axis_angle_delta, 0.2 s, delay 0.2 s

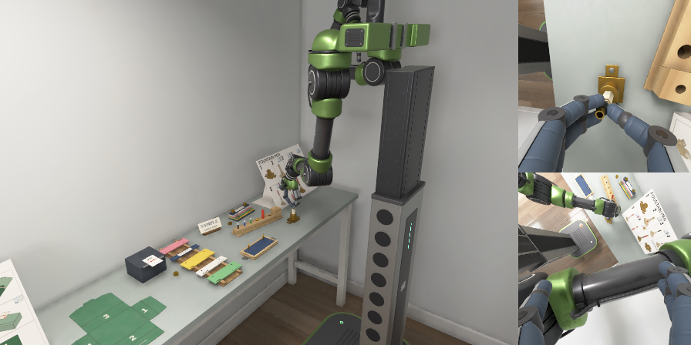R 247 -234 1629, 10 8 -99, 89 -45 5, 126, tips 0 -75 146, 12 74 147, -12 74 147. L 431 -70 908, -18 1 -98, 98 -4 -18, 2, tips 0 10 145, 12 -9 147, -12 -9 146. Base. Camera -557 1335 1723, 61 -71 -35, -76 -65 -3

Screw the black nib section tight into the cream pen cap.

right position: 0.0 0.0 0.0
left position: 0.0 -0.1 0.0; rotation: -0.01 -0.01 -1.00 30.2; gripper: 0.0; thumb: 0.0 -0.7 -0.3; index: 0.0 0.5 -0.2; middle: 0.0 0.4 -0.2
base: 0.0 0.0 0.0
